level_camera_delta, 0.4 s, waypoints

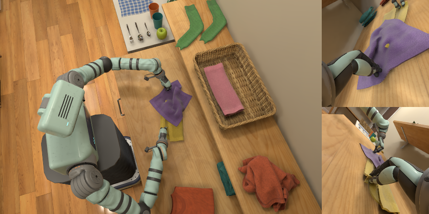R -31 1307 375, 6 93 35, 18 -36 92, 0, tips 11 32 106, 19 44 106, 1 44 106. L -7 1318 659, 5 100 -5, -78 7 62, 0, tips 12 -47 101, 18 -37 104, 4 -32 102. Base. Camera 2130, -3 93 38, 100 4 0

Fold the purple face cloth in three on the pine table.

R502500504499500500500t505531485i496479490m503488494 L499501502500500500500t504486492i497513493m500504498 B500500500
